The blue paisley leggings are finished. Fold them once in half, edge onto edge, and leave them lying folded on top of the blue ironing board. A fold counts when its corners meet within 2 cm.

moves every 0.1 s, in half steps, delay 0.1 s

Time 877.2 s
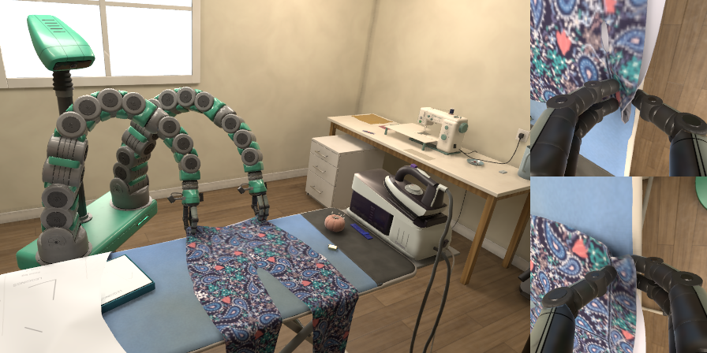C523 R449693561512589456459545579010t500491646i512517647m488520647e391591595 L511693594521589460458545579009t500521645i512494647m488495647e449597647

R500494500t500505500 L500494500i500505500m500505500
R500494500t500505500 L500494500t500496499i500503498m500504498
R500494500t500502500i500499500m500499500 L500494500t500485494i500510494m500511494
R498494499t500510494i500490497m500490497 L500496500t500476490i500516491m500517490
R498496499t500520488i500482493m500482494 L500496500t500476488i500517490m500518489
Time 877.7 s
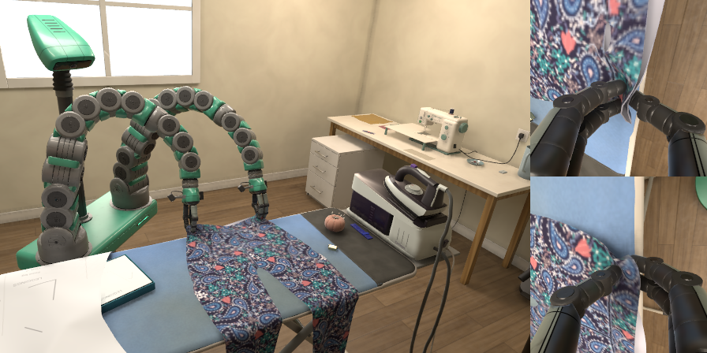C523 R449691561512589456459545579004t500496645i512515646m488519646e390590595 L511691594521589460458545579000t500515644i512500644m488501645e449596647

R500498500t500525483i500478490m500478491 Lt500478489i500516491
R500498500i500481491 L500498500m500518490
L500498500
R500498500
L499498502t500478489i500516491
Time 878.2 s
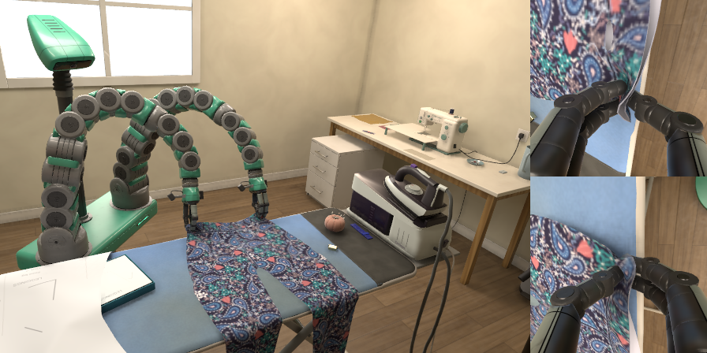C523 R449690561512589456459545579000t500497644i512512646m488516646e390590595 L511691594521589460458545579000t500514644i512501644m488501645e449595647

R497498501
hold
Li500517491
hold
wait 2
Re504496493
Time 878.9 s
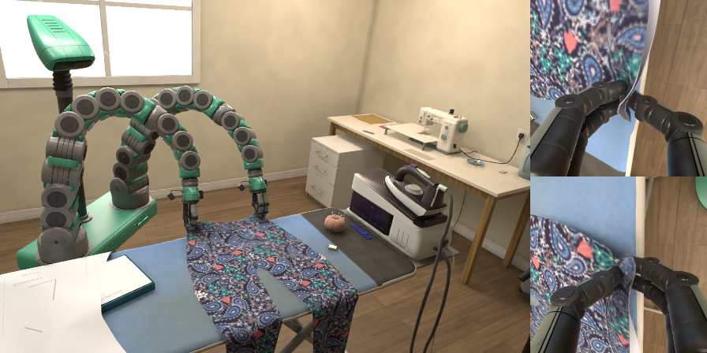C523 R448690561512589456459545579000t500497644i512512646m488516646e390590595 L511690594521589460458545579000t500514644i512501645m488501645e448595648

Re508492486
Re507492483
R501490503 L497490501
R500474509 L494476503
R499456513499498502500 L490456506500502500500
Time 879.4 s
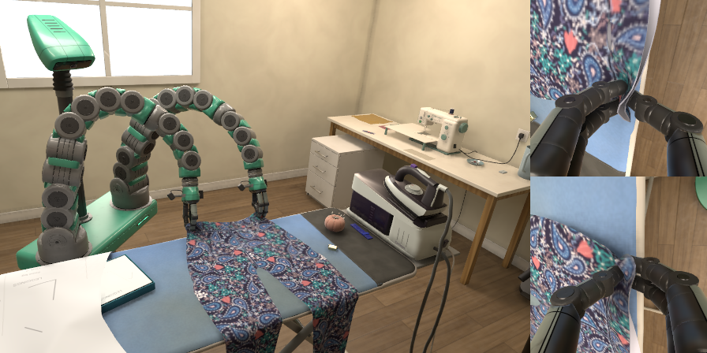C523 R449689561512589456459545579000t500497644i512512646m488516646e390587592 L511689595521589460458545579000t500514644i512501645m488501645e447594648

R499440518 L486438508
R499424522499498502500 L481422510
R498410524 L478410510m500518489
R496404519 L482404508
R495402513500498500500t500523485 L484404507
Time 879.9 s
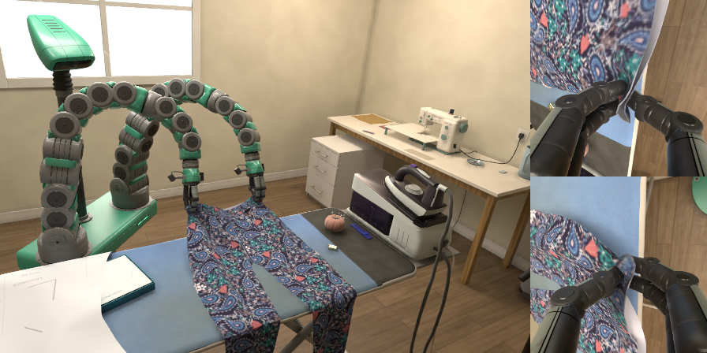C523 R448669567512589456457545578000t500498644i512512645m488515645e383577590 L506669597521589460459545579000t500514644i512501645m488501645e437582651

R493404508 L488402505
R491404504498498499500 L487402502
R492402502499500497500 L489400503
R490404501501500498500e472470493 L490402501
R490402501500500496500 L493402501
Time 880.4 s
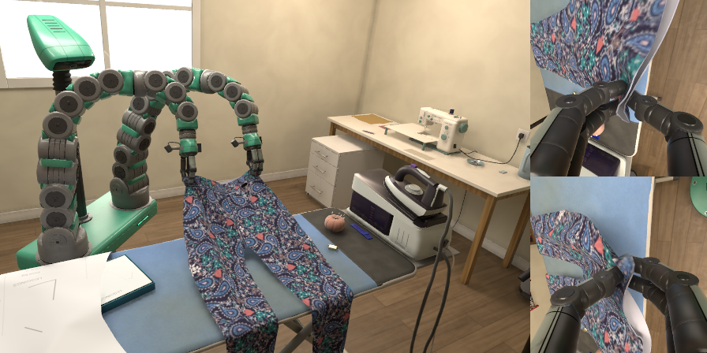C523 R446642568514589457456545578000t500498644i512512645m488515645e374567586 L502642598521589460459545579000t500514644i512501645m488501645e429572650

R492402502500500496500 L493406501
R492402502501498494500 L493402501
R494402499500498491500 L494402499498500499500
R494402499501498487500 L494404499497500494500
R492402498504496481500 L496404500495498488500
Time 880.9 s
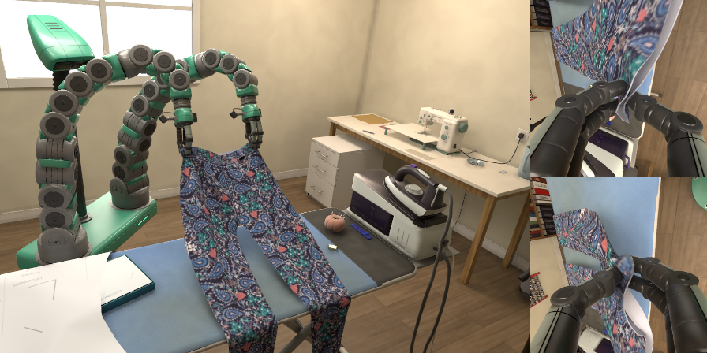C523 R443615569520588458458547578000t500498644i512512645m488515645e368559583 L500614598522589459459546579000t500514644i512501645m488501645e426565648

R493402496504494477500 L494404499491498483500
R493402496502494471500 L495406497489498480500
R492402498503494470500 L497404498488496477500
R492404498503492470500 L497404498488496477500
R495404497503492470500 L496404500486496476500
